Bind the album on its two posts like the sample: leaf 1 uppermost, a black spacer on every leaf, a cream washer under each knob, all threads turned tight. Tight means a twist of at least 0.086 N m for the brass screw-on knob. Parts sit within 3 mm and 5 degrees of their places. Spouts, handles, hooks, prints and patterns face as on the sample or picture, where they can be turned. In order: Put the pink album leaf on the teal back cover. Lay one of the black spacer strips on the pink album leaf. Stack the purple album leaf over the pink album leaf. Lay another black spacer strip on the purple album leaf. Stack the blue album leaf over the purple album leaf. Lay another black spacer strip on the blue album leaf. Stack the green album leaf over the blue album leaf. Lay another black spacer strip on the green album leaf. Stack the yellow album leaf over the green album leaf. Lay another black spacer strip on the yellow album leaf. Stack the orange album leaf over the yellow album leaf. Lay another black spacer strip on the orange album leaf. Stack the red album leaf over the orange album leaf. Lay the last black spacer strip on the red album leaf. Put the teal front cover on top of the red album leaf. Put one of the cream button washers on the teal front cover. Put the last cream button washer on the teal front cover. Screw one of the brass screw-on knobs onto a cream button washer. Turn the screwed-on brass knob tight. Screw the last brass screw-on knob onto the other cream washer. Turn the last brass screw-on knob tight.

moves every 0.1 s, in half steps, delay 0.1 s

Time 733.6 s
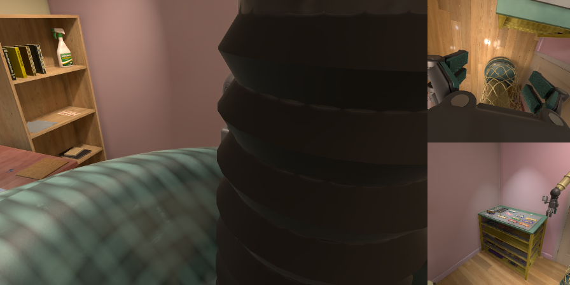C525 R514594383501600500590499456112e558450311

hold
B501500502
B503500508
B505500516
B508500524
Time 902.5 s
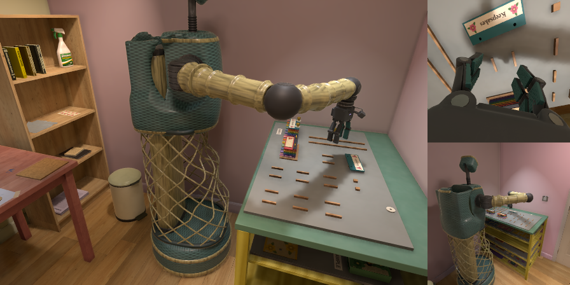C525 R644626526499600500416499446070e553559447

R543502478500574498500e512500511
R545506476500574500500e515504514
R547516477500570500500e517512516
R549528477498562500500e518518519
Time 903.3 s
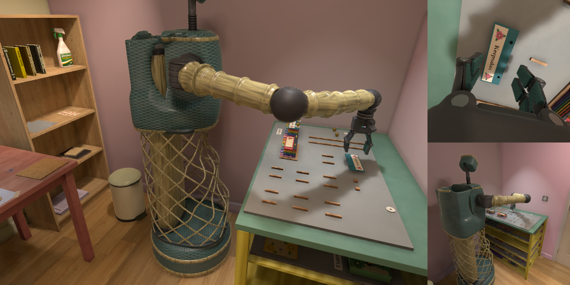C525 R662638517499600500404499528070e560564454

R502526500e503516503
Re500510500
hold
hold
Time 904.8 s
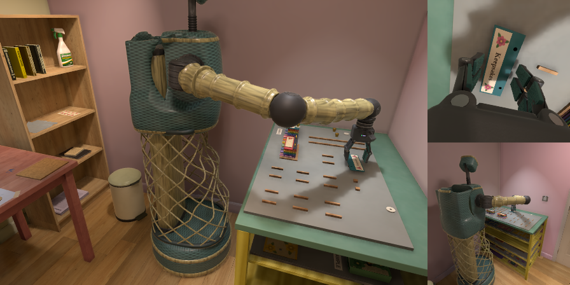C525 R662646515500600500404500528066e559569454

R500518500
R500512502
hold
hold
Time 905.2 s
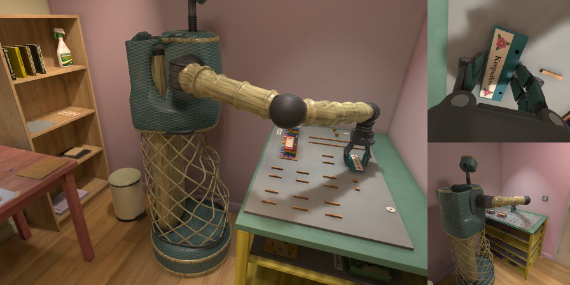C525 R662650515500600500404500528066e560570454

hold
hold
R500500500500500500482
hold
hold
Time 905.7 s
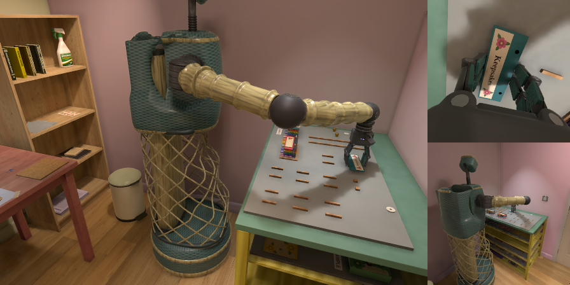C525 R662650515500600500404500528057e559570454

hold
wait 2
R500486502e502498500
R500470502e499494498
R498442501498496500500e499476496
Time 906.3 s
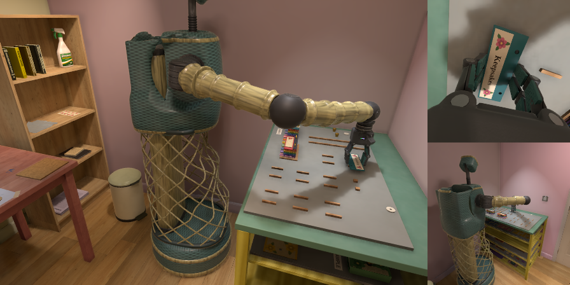C525 R662648515500600500404500528057e559570454

R495424503500492500500e498462493
R485420509500480500500e494462490
R472430514500464502500e489468487
R465450518500452500500e483478484
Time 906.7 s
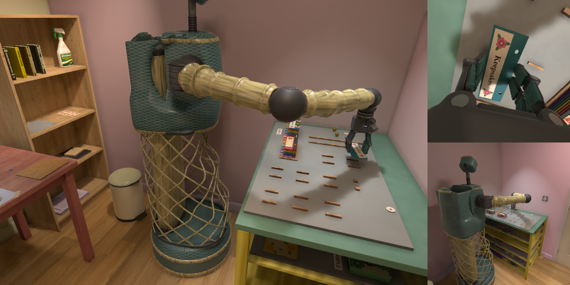C525 R660633516501600500401501517057e558564452

R461468523500446500500e487484486
R457482524500438502500e485492486
R455492524500430502500e485500486
R454496526500426500500e485498486
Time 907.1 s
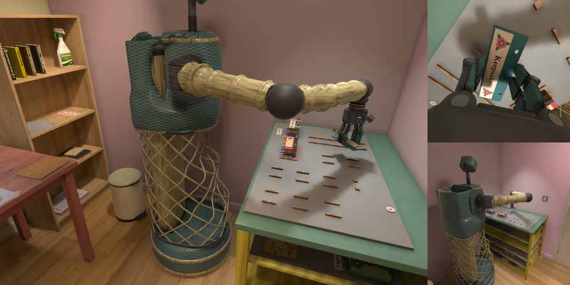C525 R651627521500600500404500473057e555560449

R454500526500426500500e485496486
R453500525500426502500e486498488
R453500525500424502500e488498489
R454500526500424500500e488498489
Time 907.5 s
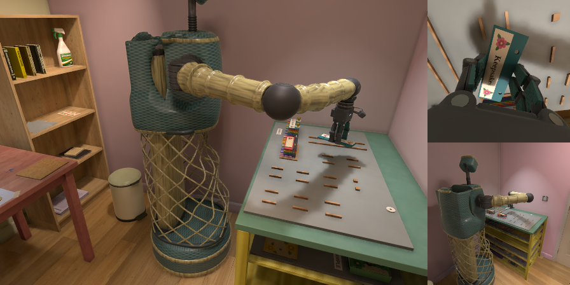C525 R641626526500600500433500426057e551559446

R454500526500426500500e490500491
R454498526500426502500e490500491
R454500526500424502500e490500491
R454500526500424500500e490500491
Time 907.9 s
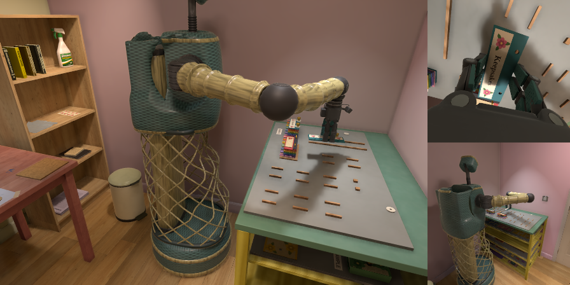C525 R631626531500600500483500401057e549559444

R453500525500424500500e490500491
R453498525500426502500e493500494
R454498526500426502500e493498494
R454500526500424500500e493498494
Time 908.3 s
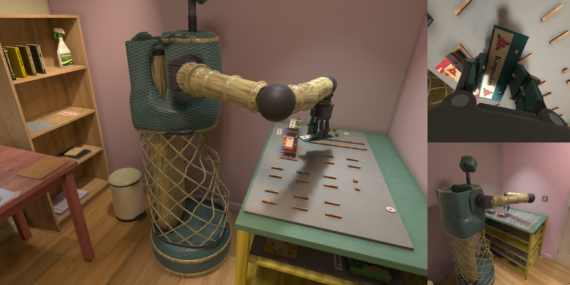C525 R621626537500600500539500408057e546559442

R452500527500424500500e493500494
R445500530500426502500e495502495
R438502534500428502500e497500497
R433508537500440500500e497500497
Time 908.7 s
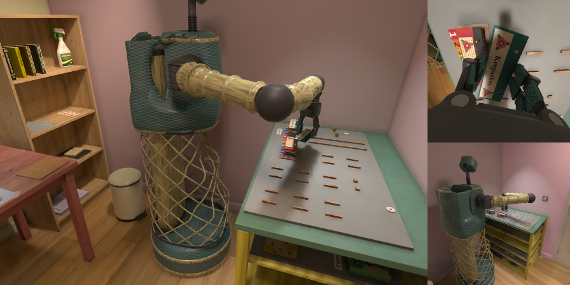C525 R610626543500600500582500443057e545559441

R433514537500458500500e500502500
R453520525500478502500e502508500
R476522513
R493516504
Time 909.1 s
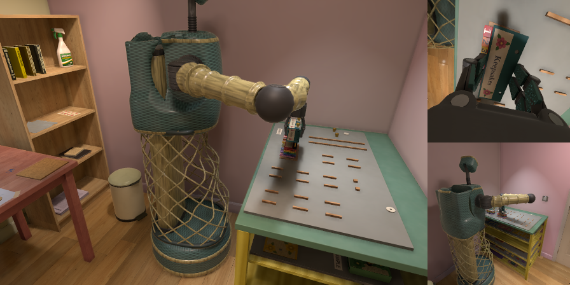C525 R598630549500600500595500467057e545559441

hold
hold
R500498502
hold
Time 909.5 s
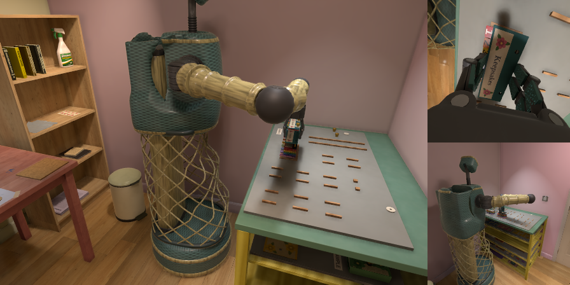C525 R598631549500600500594500467057e545560441

hold
R500506500
R500512500
R500518500
R500520500
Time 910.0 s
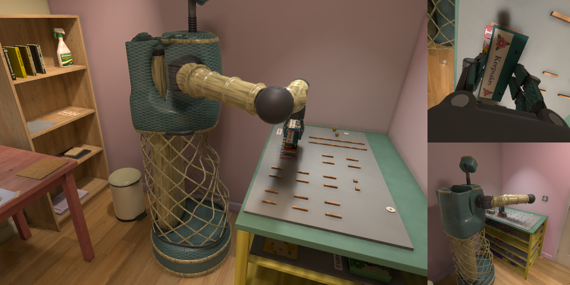C525 R598632549500600500594500467057e545561441

R500522502e500516500
R500520502e500516500
R500512500e498512500
Re498508500
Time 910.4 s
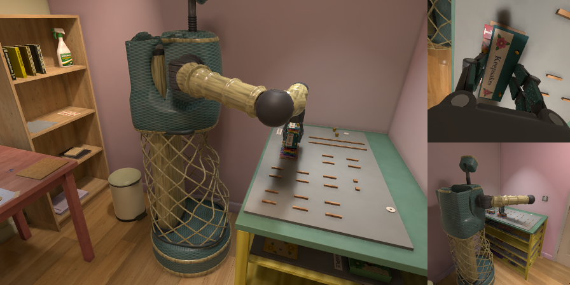C525 R597637549500600500594500467057e545563441

hold
hold
hold
R500500500500500500510
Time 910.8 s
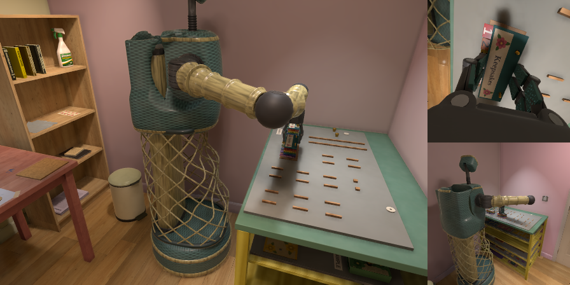C525 R597638549500600500594500467057e545564441

R500500500500500500507
R500500502
hold
R500498502
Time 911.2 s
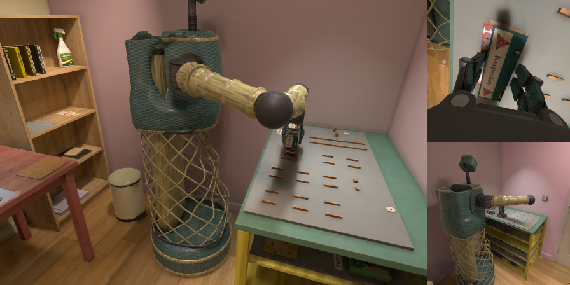C525 R597638549499600500594501467064e545564441

R502486500
R505472503
R518456511
R534450521e526476519
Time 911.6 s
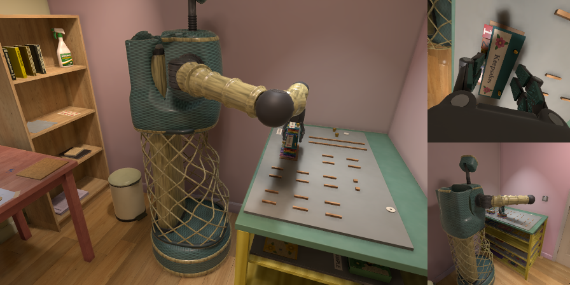C525 R598635549500600500594500467064e545562441

R555460534e543486535
R573478545500502500500e556494547
R586490550e564496559
R592498554e566500566
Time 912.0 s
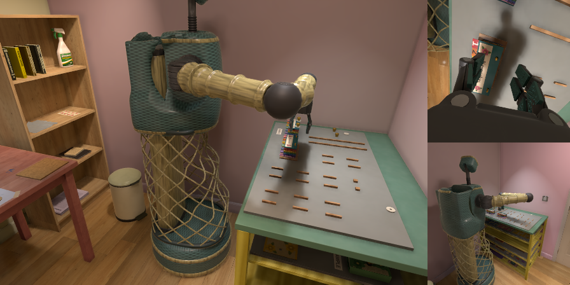C525 R607627554500600500594501467064e554559449

R595500557500502498500e565502570
R595500557e561502571
R596502555500502498500e558502574
R596502555500504498500e554502575
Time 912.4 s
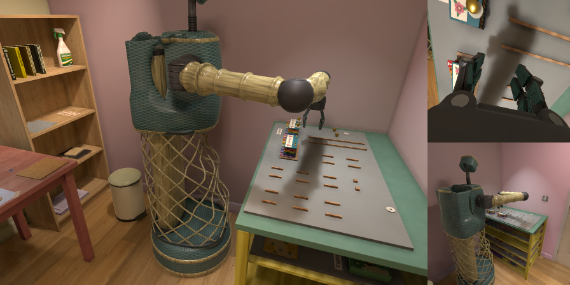C525 R627626566499600500594501466064e568559464

R596500555e554502581
R595500557499502498500e551502585
R596500555499502498500e548504588
R596502555500502498500e544504589
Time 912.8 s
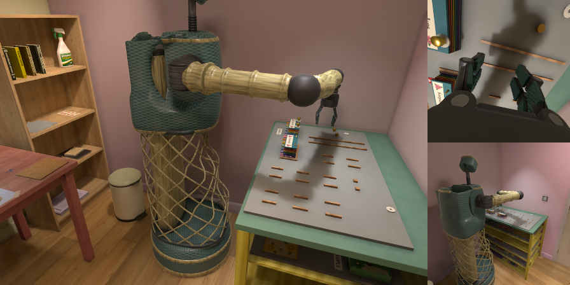C525 R650626580499600500593501464064e580559482

R596502555500502498500
R596500555e539506598
R595500557499502496500e534510605
R594504554e532508613
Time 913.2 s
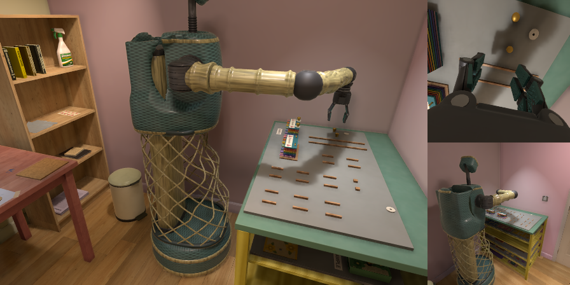C525 R671626591498600500593502463064e589560503

R590504551e524506613
R579510546e521510614
R560524533e511518589
R538544520
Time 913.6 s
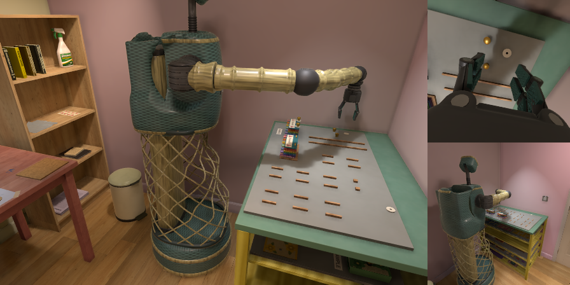C525 R690627603499600500592501462064e595562528

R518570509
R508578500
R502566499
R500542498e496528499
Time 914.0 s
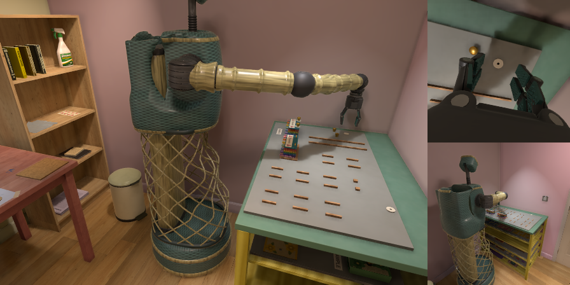C525 R695640606500600500592500462064e596568538

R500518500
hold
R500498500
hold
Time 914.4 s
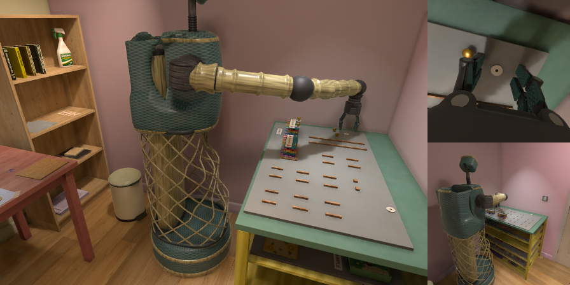C525 R695646606500600500592500462064e595572539

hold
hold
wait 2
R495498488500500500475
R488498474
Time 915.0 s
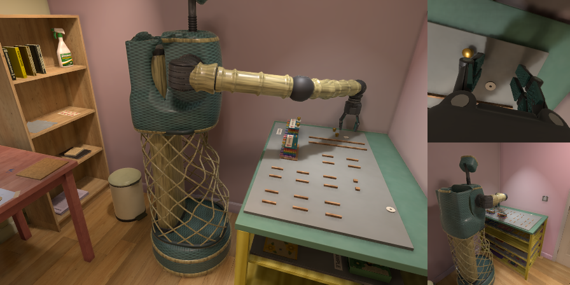C525 R695646605500600500592500462064e595572538

R478498455
R470500445e491500419
R475500451
R483500467
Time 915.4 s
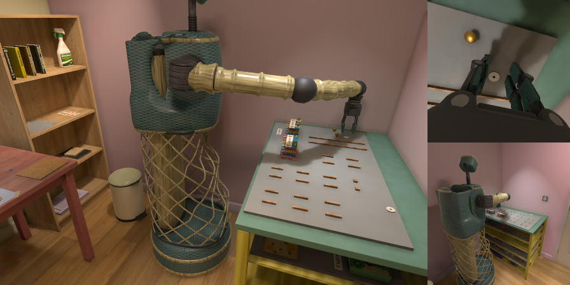C525 R691645597501600500592499462039e594571526

R491498485
hold
hold
hold
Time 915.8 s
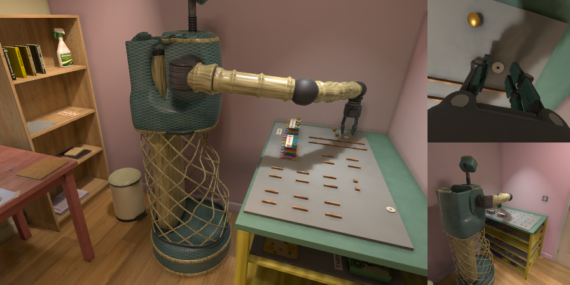C525 R688645593500600500592500462039e593571519

hold
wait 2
R500508502500500500496
R500514502
R500522502
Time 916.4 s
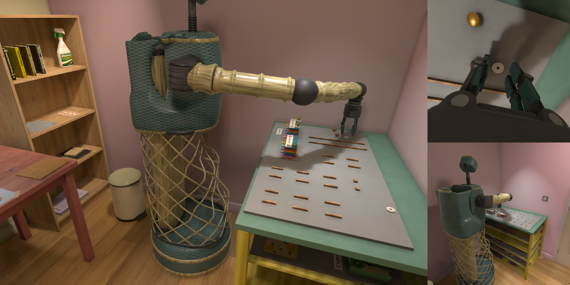C525 R688647593500600500592500462037e593571520

R500526500
R500526500
R500518500e498518501
R500508500e500514502
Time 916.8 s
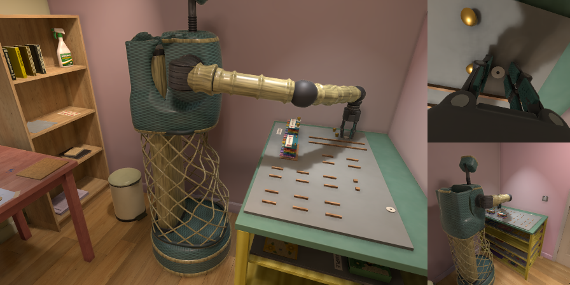C525 R688652593500600500592500462035e593573521

Re500504500
hold
hold
R500502500500500500480
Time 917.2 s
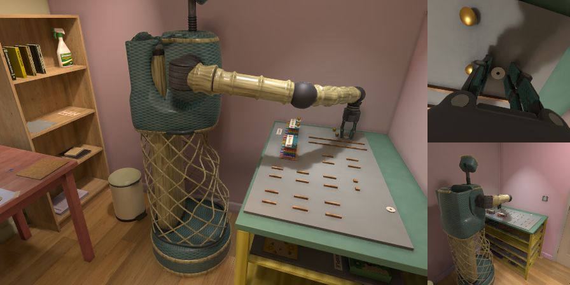C525 R688652593500600500592500462036e593575521

hold
hold
hold
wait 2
R500490500
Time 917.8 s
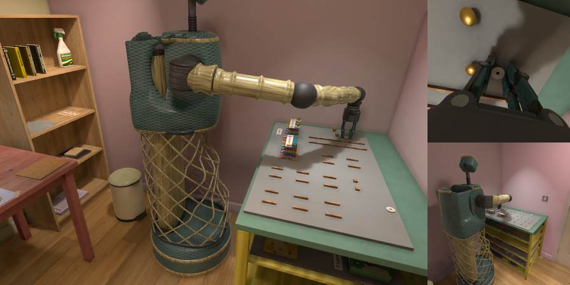C525 R688652593500600500592500462027e593575521

R500472500
R500444500
R498422500e501462488
R488416497e498460477
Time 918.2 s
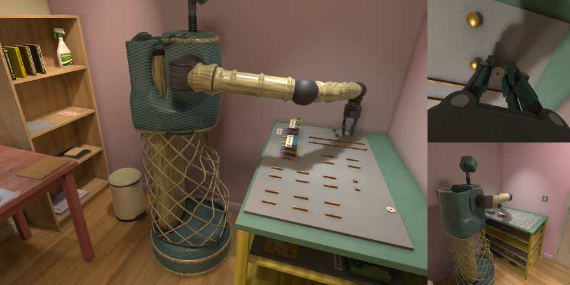C525 R689644593500600500592500462027e593571520

R475422492e496460466
R459436484e487466445
R444454478
R425478469501498502500
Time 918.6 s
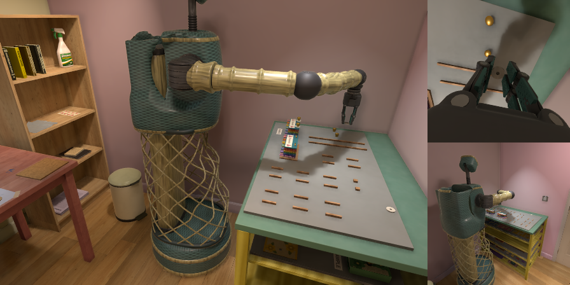C525 R682628590501600500592499462027e592562512

R412492464e471494410
R403498459501498502500e465498407
R401500459500498502500e462498410
R401498459500498502500e459494416
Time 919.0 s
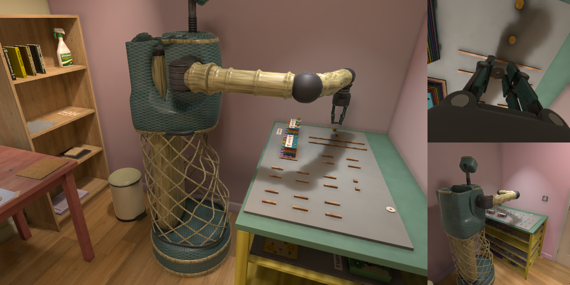C525 R663626582501600500593499463027e585560493

R400502463499496504500e458500422
R400504461e457502425
R400504461e454502427
R401502459501498502500e452500428
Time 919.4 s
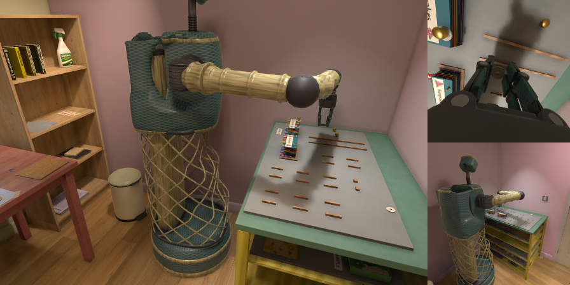C525 R642626574501600500594499465027e576559475

R400502461e449500430
R400502461500498502500e448500434
R402504461e449502440
R410510465500498502500e451502447
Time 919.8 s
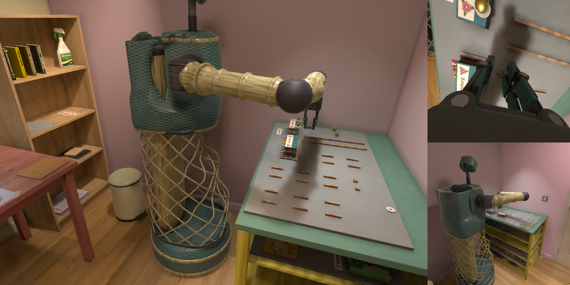C525 R620626565501600500594499466027e565559460

R423518471e457504456
R451522482e474508473
R478524490
R493516496
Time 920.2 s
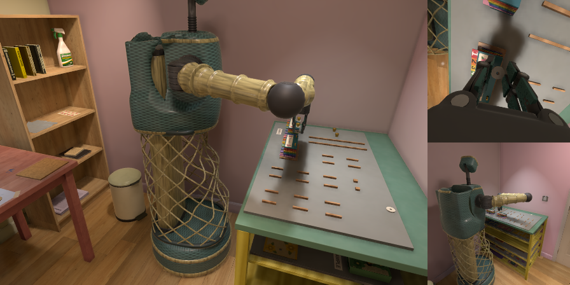C525 R607630560501600500594499467027e556560450

hold
hold
R500500502
hold
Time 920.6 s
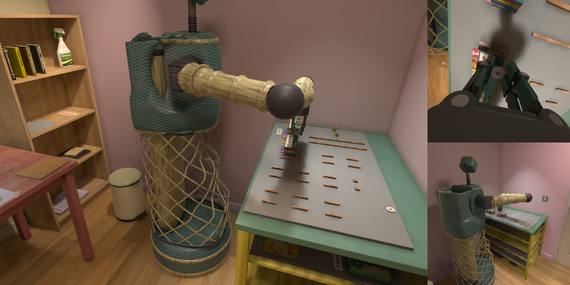C525 R606631559500600500594500467027e556560450

hold
hold
R500500502
hold
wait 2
